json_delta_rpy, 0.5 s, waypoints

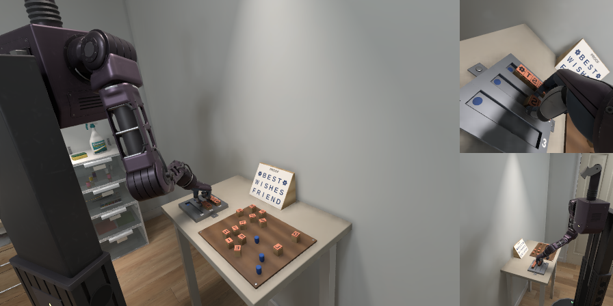R 341 -170 25, 1 0 -100, 87 -50 0, 9, tips 13 24 104, 13 54 105, 6 38 53, -8 35 47, -18 35 43. Base. Camera -355 -658 491, 85 42 -30, 41 -91 -11

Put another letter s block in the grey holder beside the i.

{"arm": {"position": {"x": -0.4, "y": -0.9, "z": 0.0}, "grip": 0.23, "thumb": {"thumb_x": 0.0, "thumb_y": -6.2, "thumb_z": 0.1}, "index": {"index_x": -0.3, "index_y": 6.0, "index_z": 0.0}, "middle": {"middle_x": 0.0, "middle_y": 0.0, "middle_z": -0.1}, "ring": {"ring_x": 0.0, "ring_y": -0.8, "ring_z": 0.0}, "little": {"little_x": 0.5, "little_y": -0.8, "little_z": 0.6}}, "base": {"forward": 0.1, "left": -0.2, "turn_left": 0.0}}
